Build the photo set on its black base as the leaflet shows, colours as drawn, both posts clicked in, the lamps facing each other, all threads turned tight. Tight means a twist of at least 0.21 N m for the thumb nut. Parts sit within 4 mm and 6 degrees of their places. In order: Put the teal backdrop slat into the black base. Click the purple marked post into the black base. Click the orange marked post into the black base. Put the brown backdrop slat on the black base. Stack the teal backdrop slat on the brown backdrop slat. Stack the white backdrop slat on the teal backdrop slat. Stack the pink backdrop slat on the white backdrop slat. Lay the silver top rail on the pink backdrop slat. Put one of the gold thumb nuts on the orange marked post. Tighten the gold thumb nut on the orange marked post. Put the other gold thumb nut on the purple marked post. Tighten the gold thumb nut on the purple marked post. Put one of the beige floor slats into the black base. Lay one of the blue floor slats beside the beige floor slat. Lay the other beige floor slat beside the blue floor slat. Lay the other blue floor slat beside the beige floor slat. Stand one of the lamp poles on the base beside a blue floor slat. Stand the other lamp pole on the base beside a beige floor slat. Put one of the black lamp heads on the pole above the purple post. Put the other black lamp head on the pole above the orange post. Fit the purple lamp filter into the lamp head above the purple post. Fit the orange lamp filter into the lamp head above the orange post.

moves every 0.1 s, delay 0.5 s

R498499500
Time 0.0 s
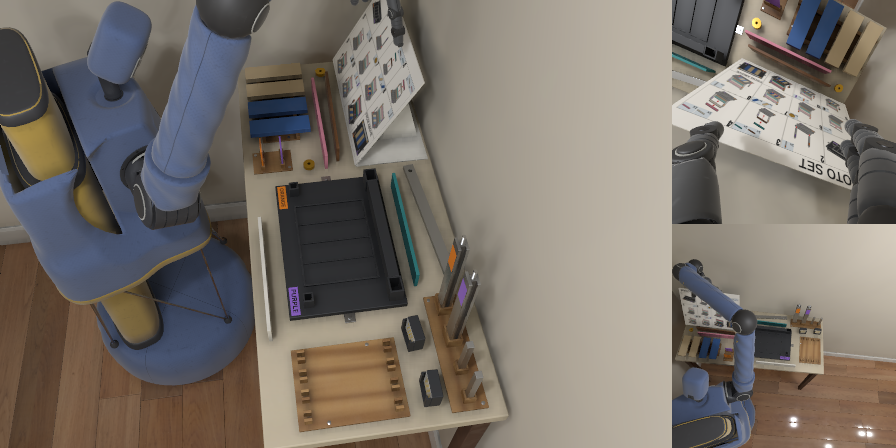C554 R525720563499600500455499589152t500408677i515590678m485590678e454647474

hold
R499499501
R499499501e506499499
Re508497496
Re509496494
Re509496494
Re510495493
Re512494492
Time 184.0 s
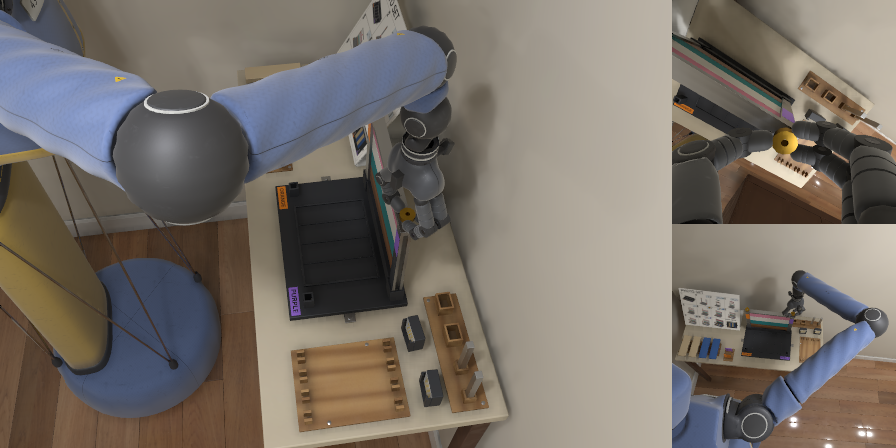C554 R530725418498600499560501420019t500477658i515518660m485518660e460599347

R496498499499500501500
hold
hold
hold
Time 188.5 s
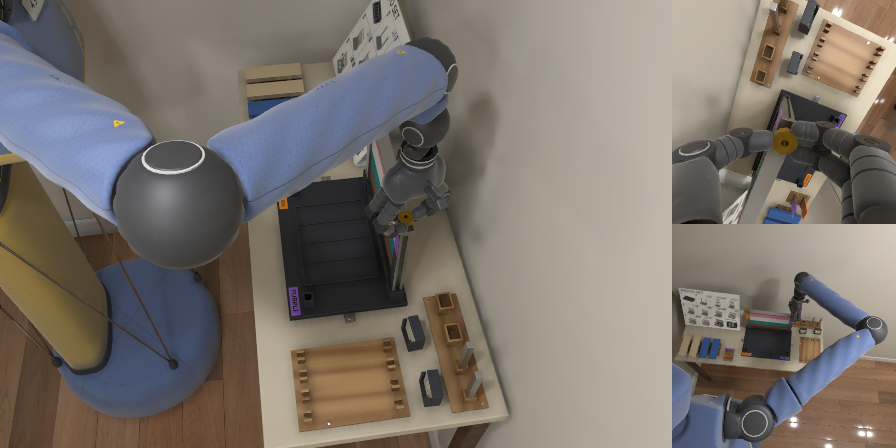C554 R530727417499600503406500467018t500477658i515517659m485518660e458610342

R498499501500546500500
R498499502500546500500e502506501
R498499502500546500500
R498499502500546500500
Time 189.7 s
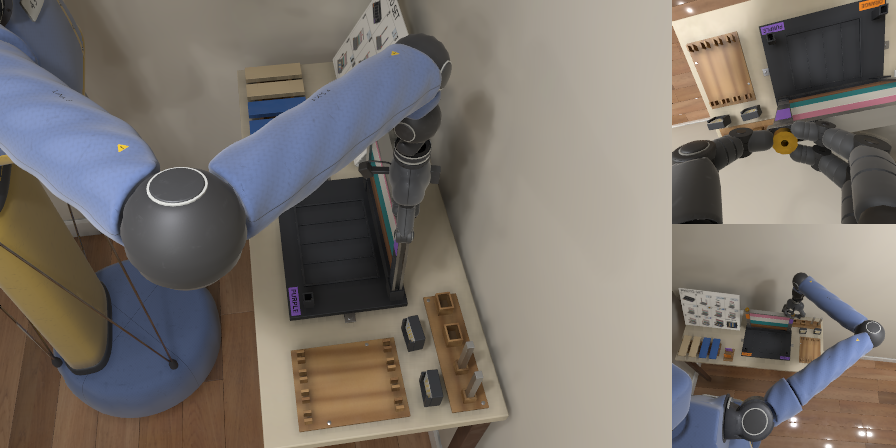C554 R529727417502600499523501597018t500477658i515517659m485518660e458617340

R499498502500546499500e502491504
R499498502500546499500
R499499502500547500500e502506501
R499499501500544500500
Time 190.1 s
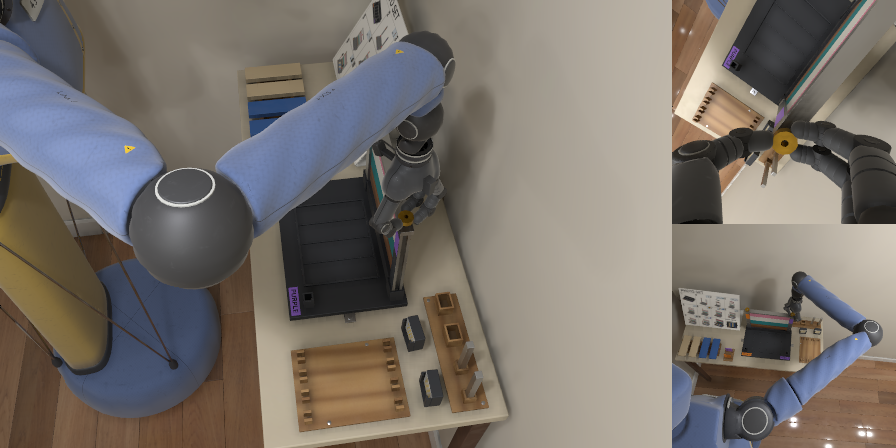C554 R530727417501600497576501565018t500477658i515517659m485518660e460619341

R499498502500526500500
hold
hold
Ri500491496
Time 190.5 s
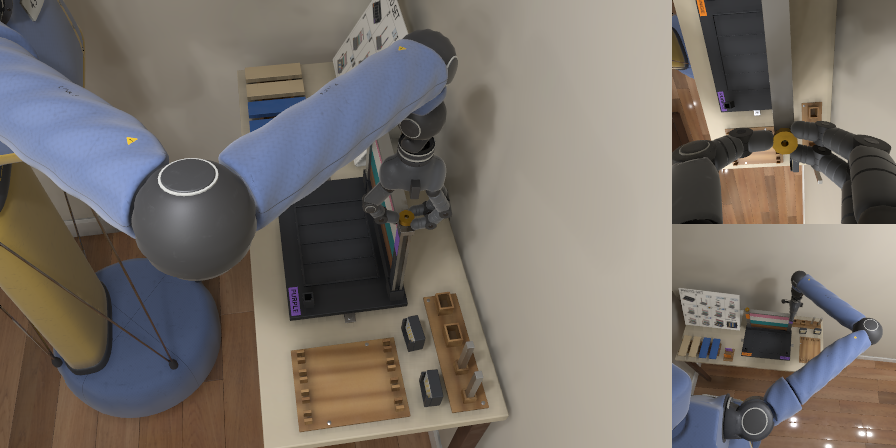C554 R530727418499600497600500491017t500477658i515517659m485518660e460617342

R498498501500498500500t500506497i500495498m500495497e501496502
R498498501500495500500t500499500i500499500m500499500e500494501
R499498501500486499500t500498500i500501500m500502500e500495501
R498498501500475499500t500497500i500503500m500503500
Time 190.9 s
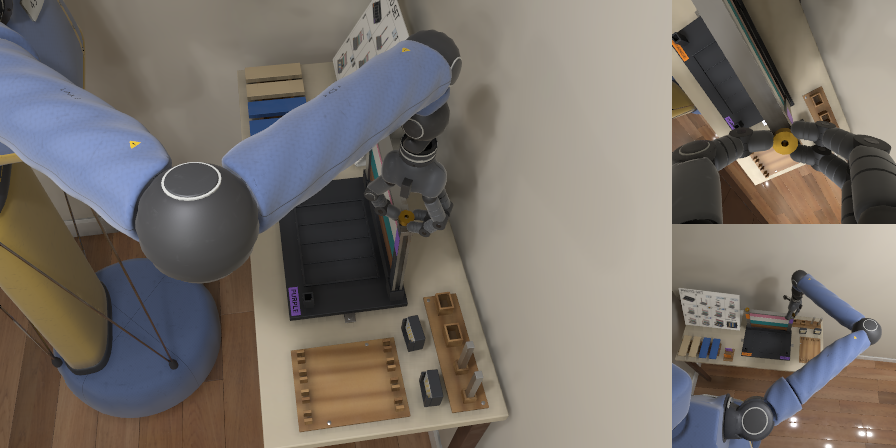C554 R530727418498600498591501460017t500477658i515517659m485518660e461618343

R498495501500464500500t500497500i500504500m500504500
R498492500500456500500t500496500i500507500m500506500e498495499
R498492501500453500500t500499500m500505500e497493498
R498496501500453500500e498495499
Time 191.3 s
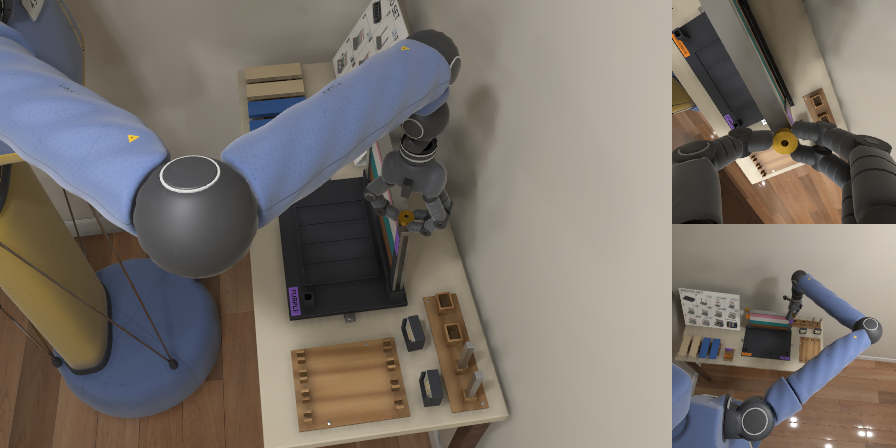C554 R530727418498600498594501465020t500476659i515518660m485518660e461616343

R499498500500453500500e499497500
R499498500500452500500
R499498500500452500500e499496500
R499498501500452500500
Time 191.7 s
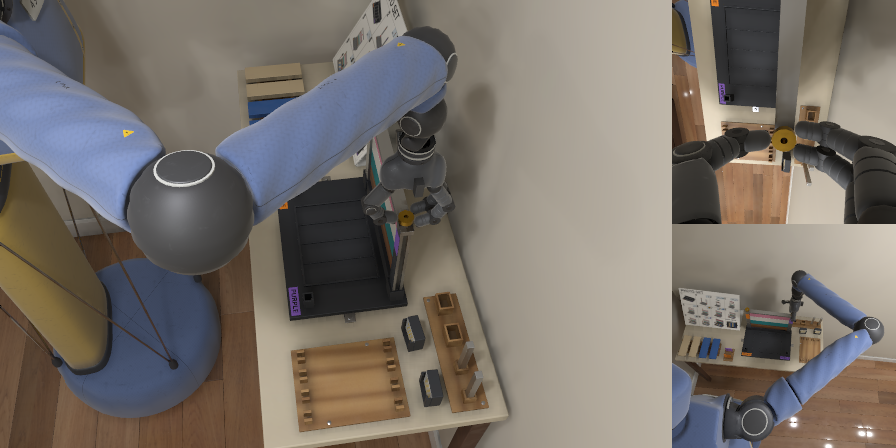C554 R530725418500600498598500522028t500472659i515523660m485524660e460614342

R498498501500453501500
R498499501500453501500e501497502
R499499501500452500500
R499498501500452500500
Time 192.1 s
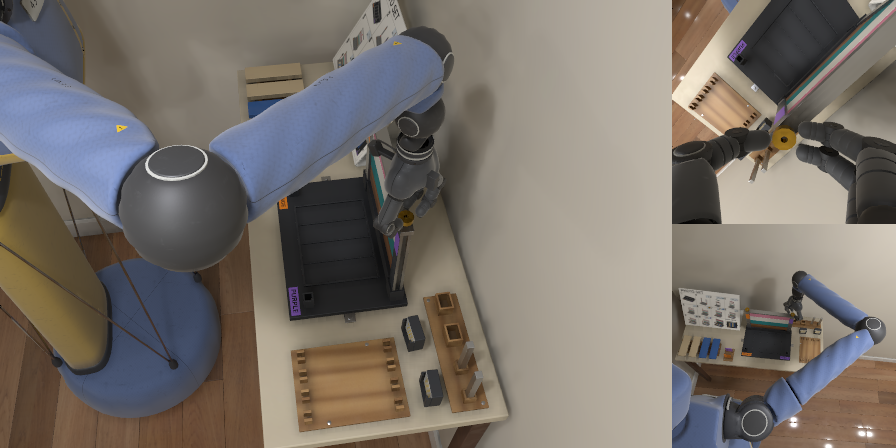C554 R530725418501600499559500581030t500473659i515525660m485526660e459612342

R499498500500452500500e501495503
R499498500499453500500
R498498501499453500500
R498498502500453500500e502494504
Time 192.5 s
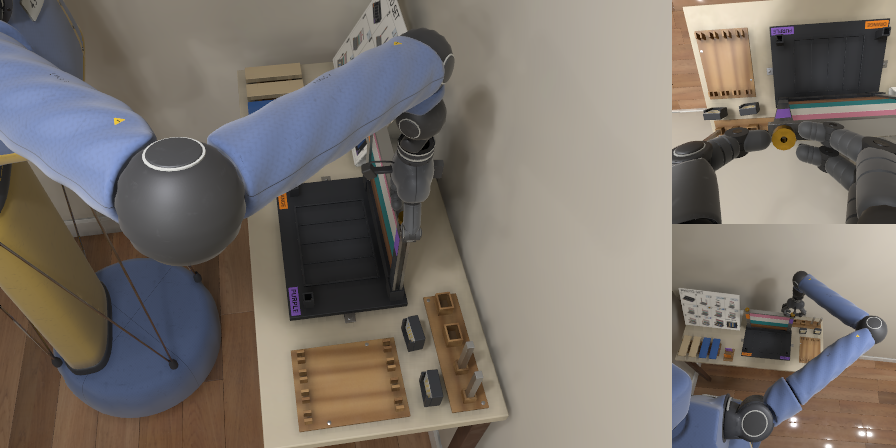C554 R530725418500600500491500600030t500473659i515526660m485526660e459609342

R499498501500452500500
R499498501500452500500
R498499501500452500500e501495503
R499498501500453500500
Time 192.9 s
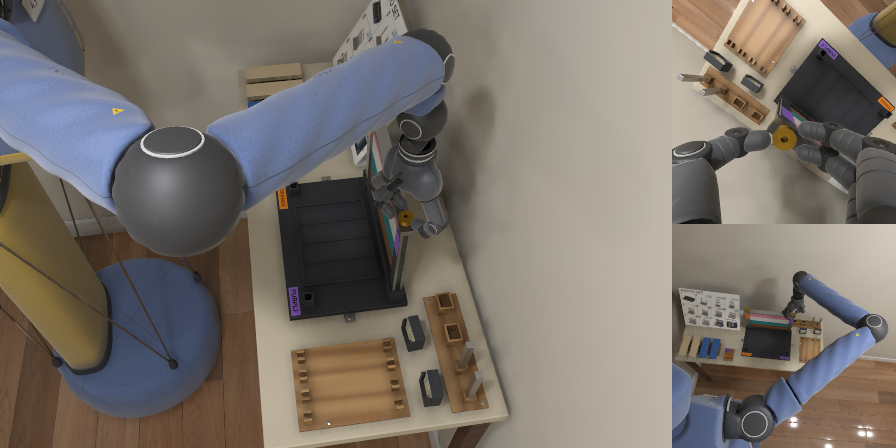C554 R530725417500600500427500568030t500473659i515526660m485526660e459607343

R499498501500453499500
R498498501500452499500e501493504
R498498500499452500500
R498497501500452500500
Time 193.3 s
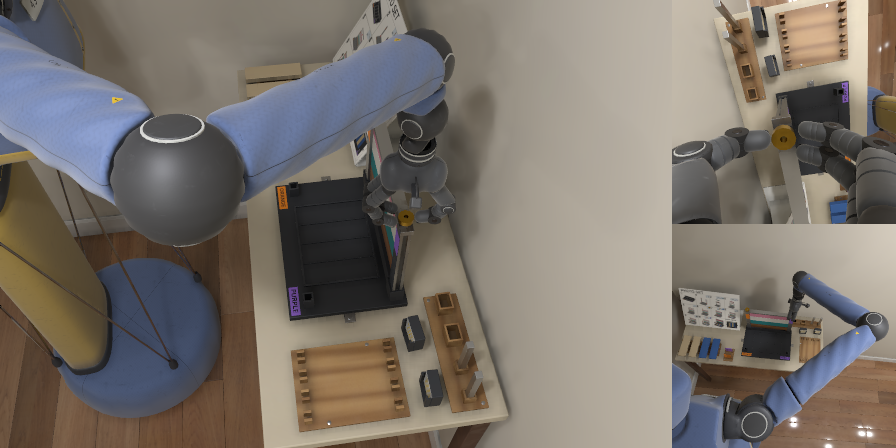C554 R530725417500600500401500511030t500473659i515526660m485526660e459604344

R498499501500453500500
R499498501500452500500e501492504
R499498501500452500500
R499498501500453500500
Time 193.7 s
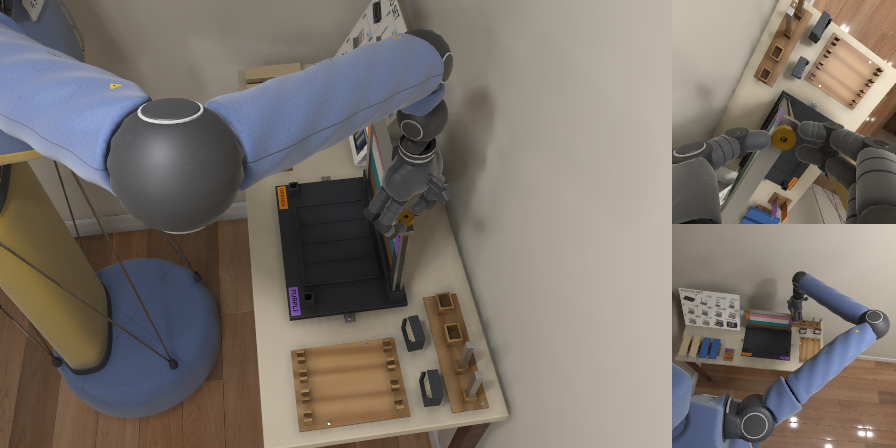C554 R530725418500600500424500435030t500473659i515526660m485526660e459600345

R498499501500453500500e501492505
R498498501500453499500
R498498501500454499500
R498498501500468500500
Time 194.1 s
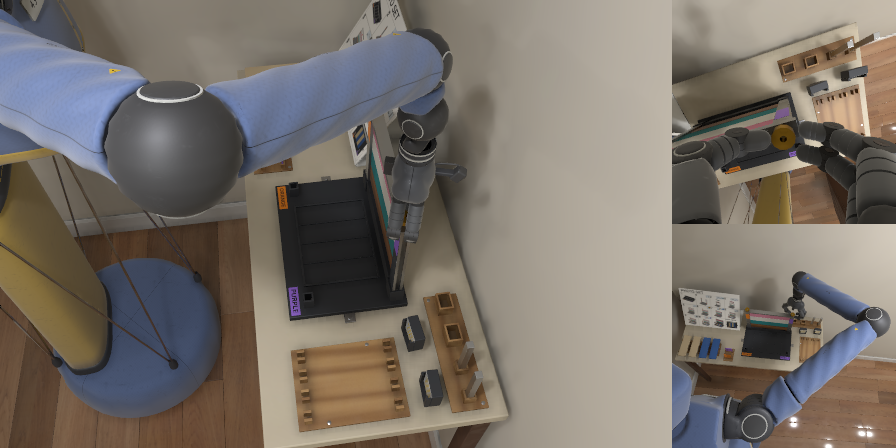C554 R530724418500600500486500401030t500473659i515526660m485526660e459596347

hold
R499498501500498500500
hold
hold
